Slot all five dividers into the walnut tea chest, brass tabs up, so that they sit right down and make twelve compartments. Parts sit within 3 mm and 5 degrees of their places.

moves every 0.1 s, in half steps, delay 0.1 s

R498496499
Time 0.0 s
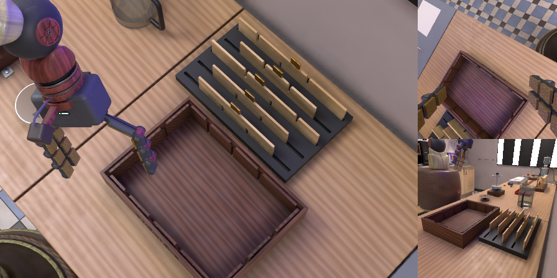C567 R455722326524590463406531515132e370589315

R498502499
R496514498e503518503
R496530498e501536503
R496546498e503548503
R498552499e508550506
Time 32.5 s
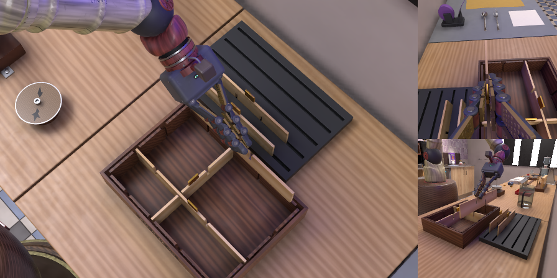C567 R502747343553565445427502432004e406629330

R475518463
R487518484
R495512496
R498504499
hold
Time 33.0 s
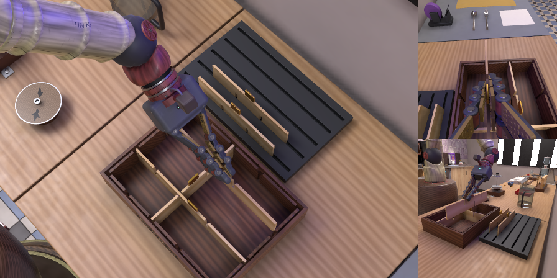C567 R498751336552565444426501432004e406629329

R496496498
hold
R498498499500498500500
R499510502
R497522501499498502500
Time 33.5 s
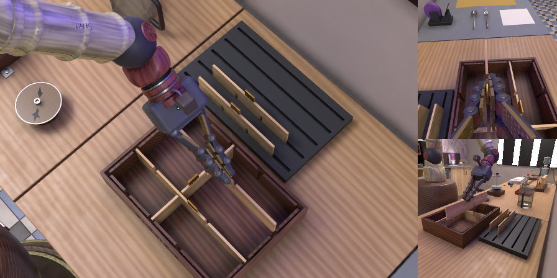C567 R498751336552565445427501432004e406630329

R497528501
R497526501
R498524499
R496524498
R496528498
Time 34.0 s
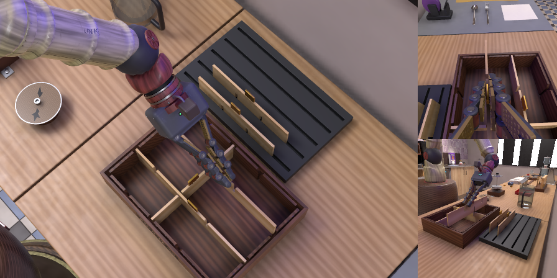C567 R498759336552565445427500432004e410634332

R496530498
R498532499
R498534499
R496530498
R496526498
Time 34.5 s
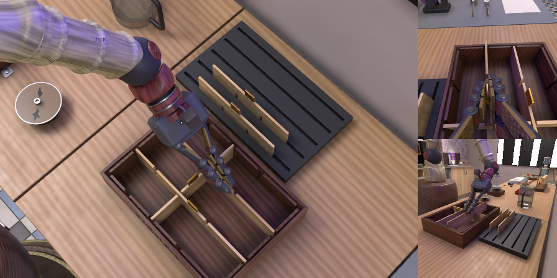C567 R498768336552565445427500432004e413640335

R496516498
R496508498
R496502498
hold
hold
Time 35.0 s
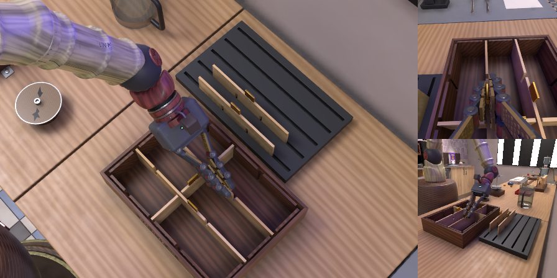C567 R498772336553565445427501431004e414642336

hold
R498498499502500501510
R498498499502500501507
hold
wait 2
R498496499500500500500
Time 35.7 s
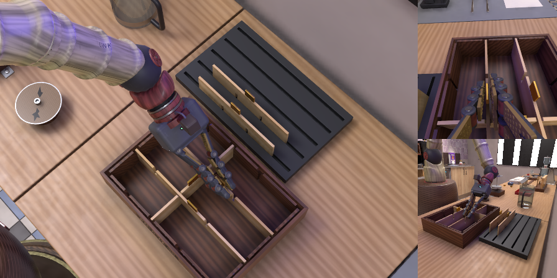C567 R498772336552565445427501432013e415642336

hold
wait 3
R496478498
R496456498
R497424501
R498410510500500500511
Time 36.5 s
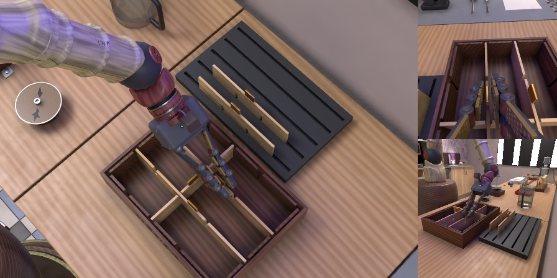C567 R498767336552565445427501431013e411637333

R502426531502500501500
R504458556503502503500
R507484586505502504500
R510496609507502505500
R507500619507500505500
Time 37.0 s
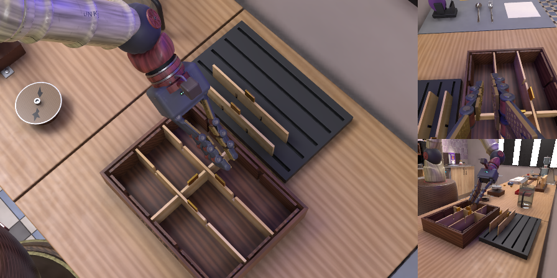C567 R499755350550568447427501432017e409635338

R506504618507500505500
R505508600507500505500
R505510579507500505500
R503508549
R500504524
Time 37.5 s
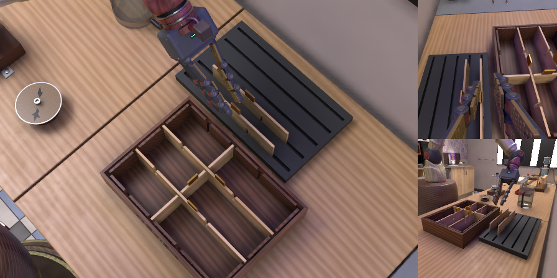C567 R501757377546573450426500433024e412643350

R499500506
hold
hold
hold
hold
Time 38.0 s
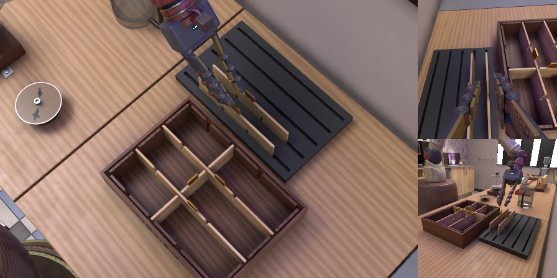C567 R501758379547573450426501432024e412644351

hold
R498498499
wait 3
R500506496
R503518493
R507534488
R510542487
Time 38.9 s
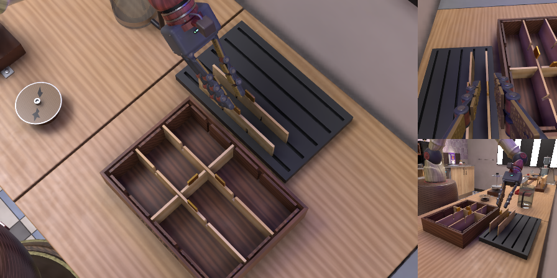C567 R502762378547573450426501432024e414646352

R511544485
R508538486501500498476
R504526491
R502514496
R499504497
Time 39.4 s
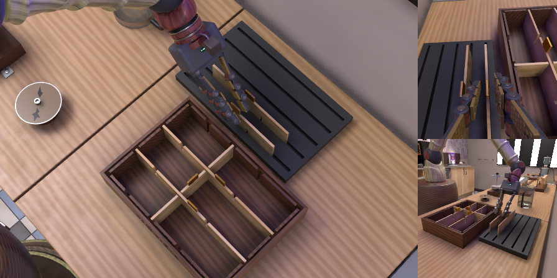C567 R504771375547573450426501432020e417651353

hold
hold
hold
hold
hold
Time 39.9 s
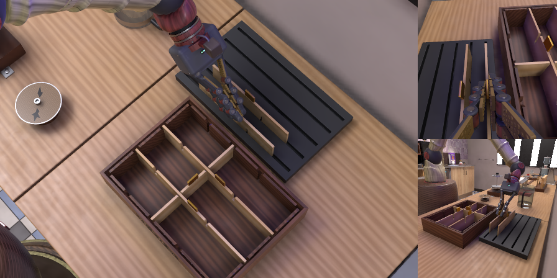C567 R504772375547573450426501432004e417651353

R498476499
R498454499
R498418499
R498398495
R497394486503500503500
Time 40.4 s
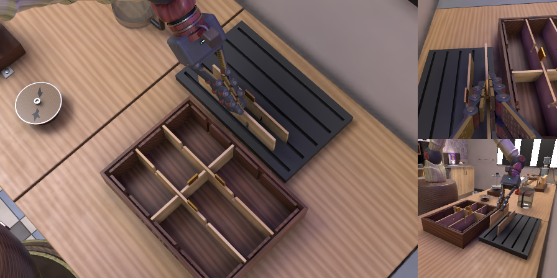C567 R504758375547573451427502432004e414643349

R495410472505498504500
R490440452506494507500
R488464436506490507500
R487478429507486509500
R488482427507482509500
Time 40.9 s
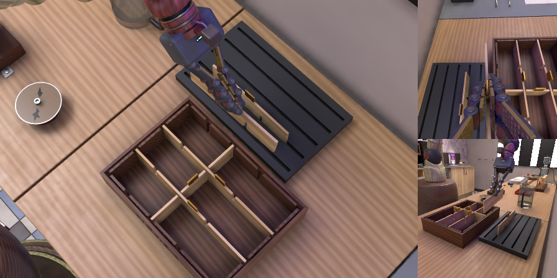C567 R502744362546578458432501427004e407628334

R489484430505478509500
R487486434504476506500
R488488438504472506500
R488490442502470505500
R489492445501466503500
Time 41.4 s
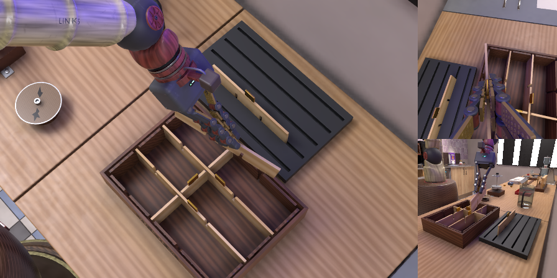C567 R500741345550582473451501413004e398618318

R489494450499462502500
R490496452500458500500
R492498457499456497500
R491500461499452497500
R491502466500448496500
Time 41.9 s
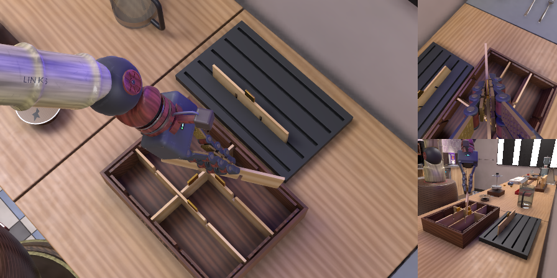C567 R499741333557582493488500401004e390613305

R492504468501444494500
R492508473501442492500
R494508478502440490500
R493510482505438489500e508518466
R493512486505440489500
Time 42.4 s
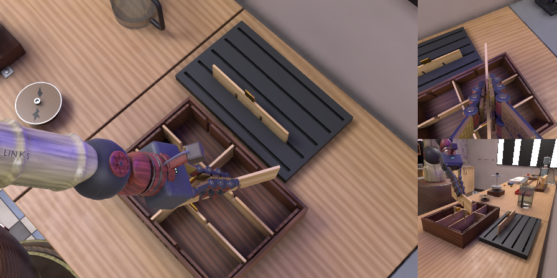C567 R497744326558577526541500409004e387614295

R495514491507446490500
R497518497506460492500
R495524496504476495500
R496520498502488496500
R496512498
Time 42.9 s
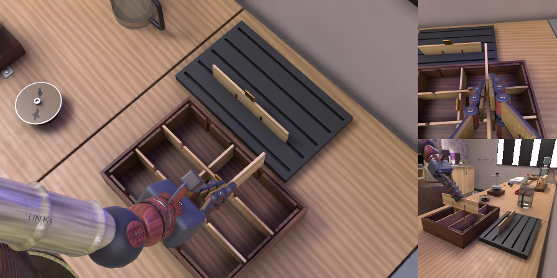C567 R497750325551572547568500427004e395620291

R498504499
hold
hold
hold
R497510497
R497522492
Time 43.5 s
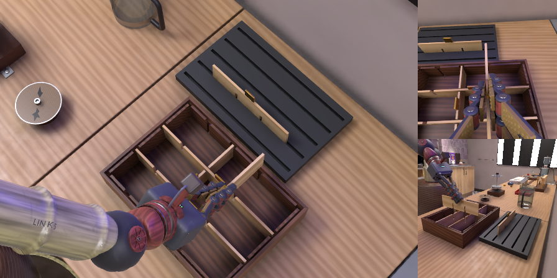C567 R497752325551572547568499427004e396621291

R497528492500500500500
R497524497
R496524500
R497524501
R498526499
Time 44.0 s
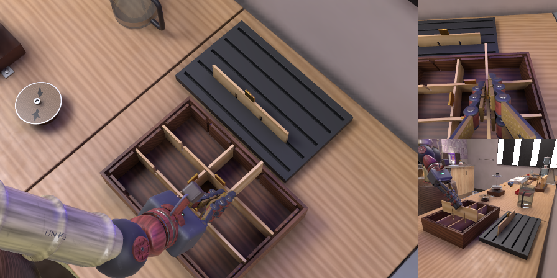C567 R497760324551572547568499427004e400626290

R498530499
R496532498
R496532498
R496528498
R498524499
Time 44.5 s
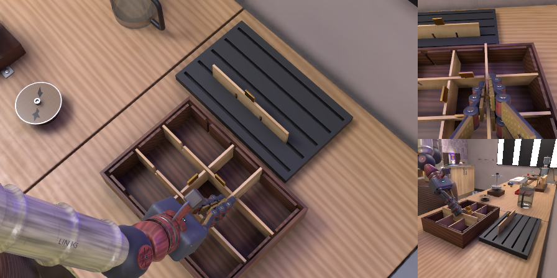C567 R497769324551572547568499427004e404632290

R496518498
R498510499
hold
hold
R496500500500500500510
R496500500500500500507
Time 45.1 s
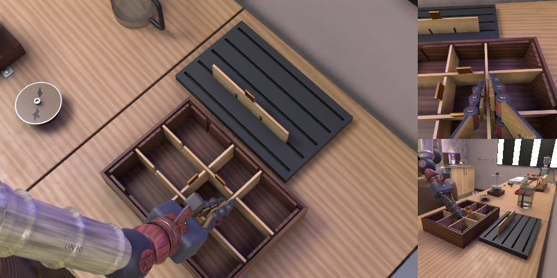C567 R497772324551572547568499427004e406634290

hold
hold
hold
hold
R498494499
hold
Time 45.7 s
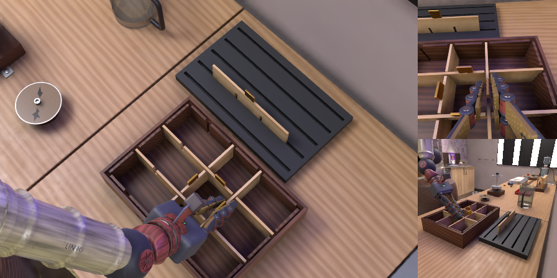C567 R497772324551572547568499427013e406634290

hold
hold
R498478499
R498456499
R499426502500502500500
R499414506499504502511
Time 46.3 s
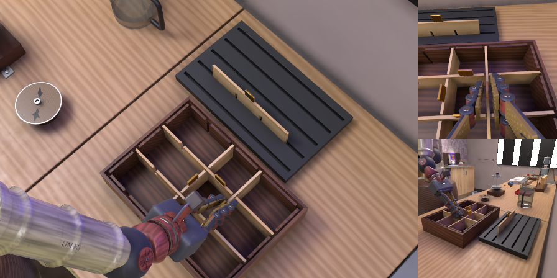C567 R497767324551572547568499427013e402629291

R503426519496514505500
R505458533492526508500
R511482555493540512500
R514494569493550512500
R515496576493556512500
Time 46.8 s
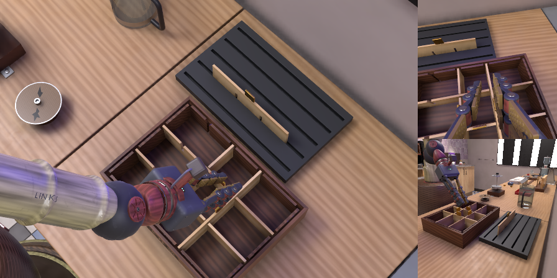C567 R499754333555578531549500413024e395621299

R510498576495560511500
R512494577499560506500
R512496577501560503500
R512494577500560500500
R514496578499560497500
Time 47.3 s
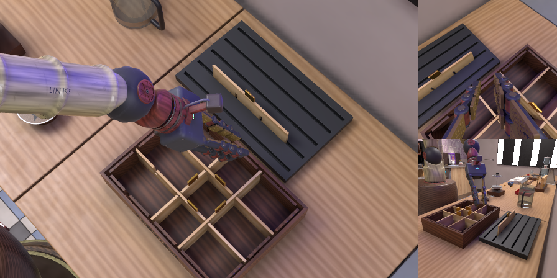C567 R503754354557582498497500400024e398629316

R516498579499558493500
R514498578498558490500
R513500575497558488500
R514502574493558486500
R510508563492550488500
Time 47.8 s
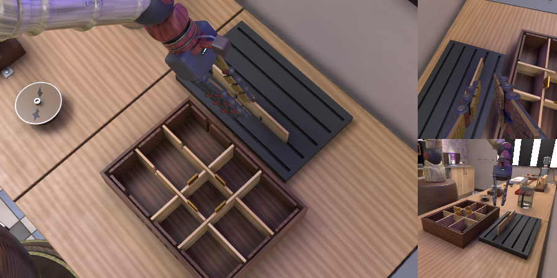C567 R507755375552578467446500416024e409645340

R507510549492538488500
R504508526495524491500
R502504512498512495500
hold
hold
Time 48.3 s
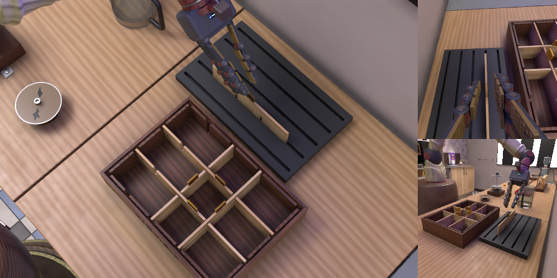C567 R508758384546573450426501433024e414656351

hold
hold
hold
hold
R501506498
R505518498
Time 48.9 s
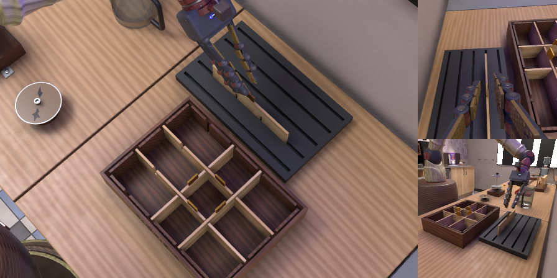C567 R509758384547573450426501433024e414656351

R507534494
R508542491
R507544488
R507540488500500500476
R503526493
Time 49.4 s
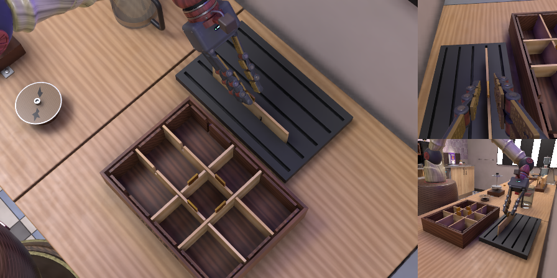C567 R511768383546573450426501433024e417663353

R500514496
R499504497
hold
R498496499
hold
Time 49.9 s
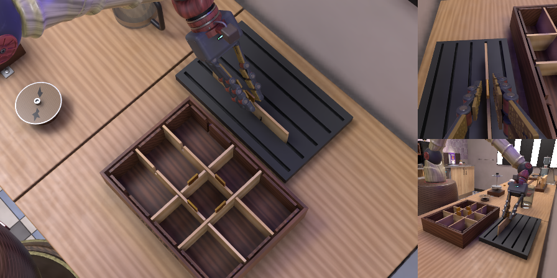C567 R512772382546573450426501433012e418664353

hold
hold
R498476499
R498454499
R498418499
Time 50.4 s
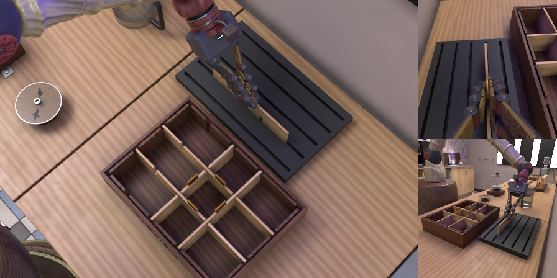C567 R512769382546573450426500432004e417661352

R494398498500498500500
R490392493502490501500
R480406485505482504500
R469434476507468509500
R459458469508456512500
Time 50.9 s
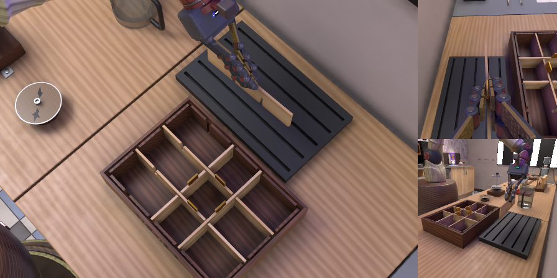C567 R509746380550575457434501425004e408642341

R449476461507446514500
R446480459505442513500
R446484459504442511500e439446419
R446490459500442509500e442458423
R446494459499442506500
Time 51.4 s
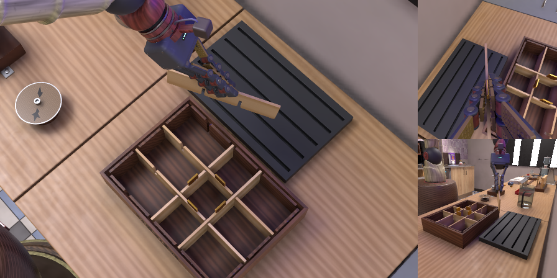C567 R496741370557581488478501402004e390625319

R446496459499442502500
R447500457499442497500
R447506457501440494500
R446510459503440493500
R446514459504442491500
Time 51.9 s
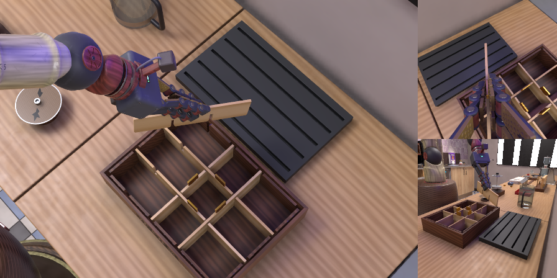C567 R483742359557580519532500405004e377617302

R451516463506448487500
R456520470507454488500
R468524479508468492500
R480526487504480495500
R492524494501490498500
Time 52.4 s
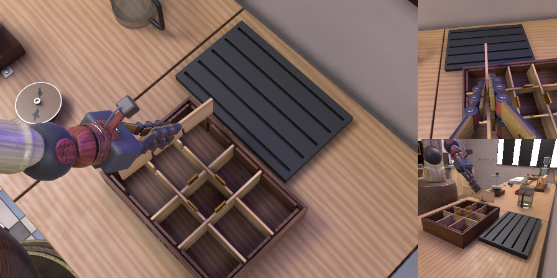C567 R472748352552573545566500425004e375618297

R497516497
hold
hold
hold
hold
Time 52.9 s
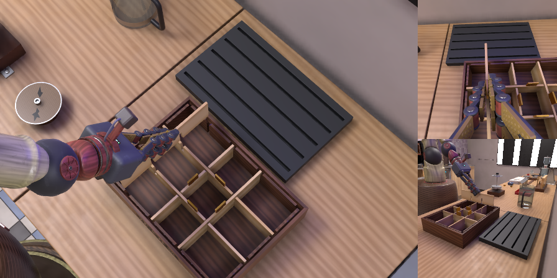C567 R472751351551573546568499427004e376619297

R499510497502500501500
R502522494
R502528494
R500526496501500498500
R496524498
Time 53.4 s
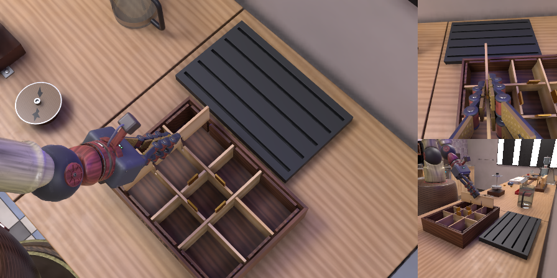C567 R472756351550573547568500427004e379623297

R496524498
R498526499e520516509
R498532499
R498534499
R496534498
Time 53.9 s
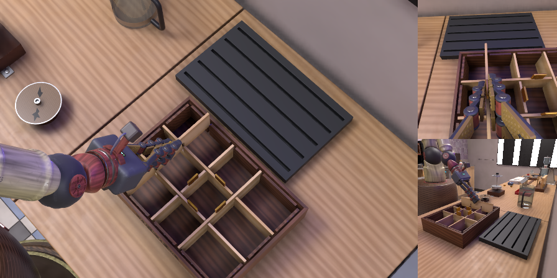C567 R472764351551572547568500427004e383628299

R498528499
R497524497
R498518499
R498510499
R498502499
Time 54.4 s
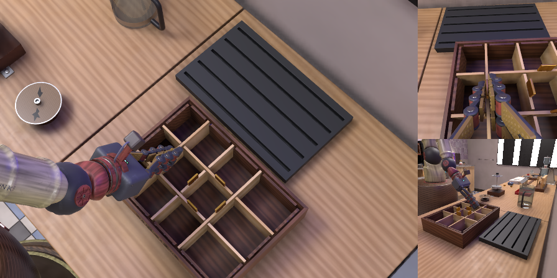C567 R472772351551572547568500427004e385633300

hold
hold
R496498498500500500510
R496498498500500500507
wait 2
R501496498
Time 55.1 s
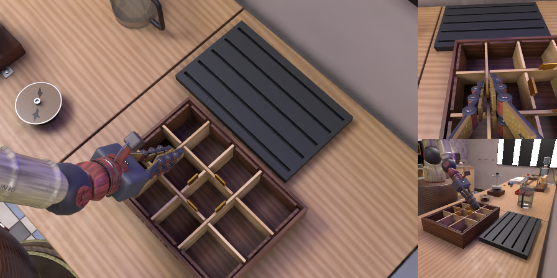C567 R472772351551572547568500427014e385633300

hold
hold
hold
R498476499
R498450499
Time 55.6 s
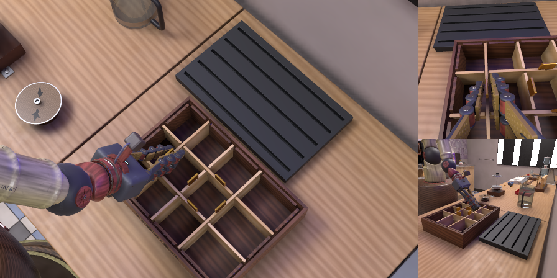C567 R472771350551572547568500427013e385633299

R494422498
R488408493500500500527
R475402483
R460408472
R447420462
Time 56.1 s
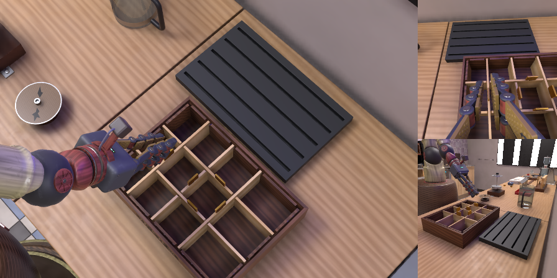C567 R467749347551572547568499427015e371617294

R440432457
R447452462
R458468471
R477486483
hold
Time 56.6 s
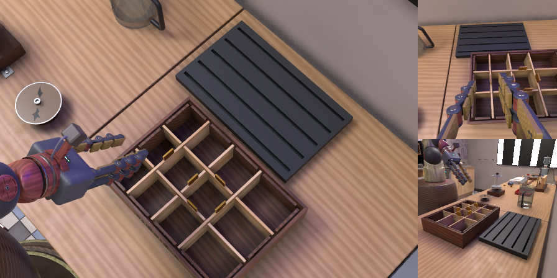C567 R455737339552572547568499427040e355609289

hold
hold
hold
hold
hold
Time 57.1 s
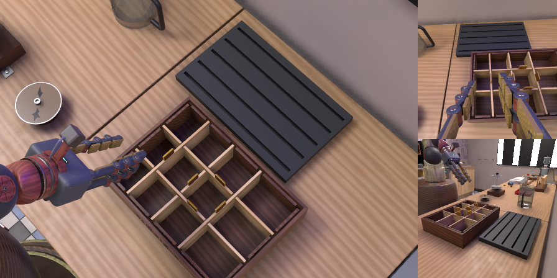C567 R455738339551572547568499427040e355609289

hold
hold
hold
hold
hold
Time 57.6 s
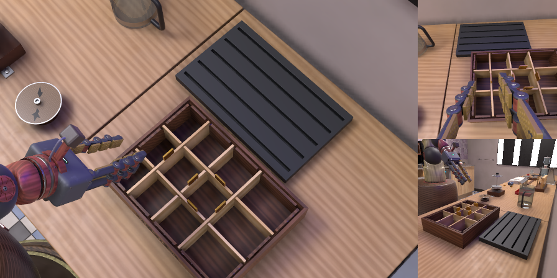C567 R455738339551572547568499427040e355609289

hold
hold
hold
hold
hold
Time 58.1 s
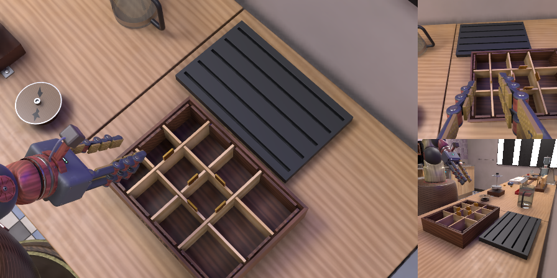C567 R455738339551572547568499427040e355609289

done
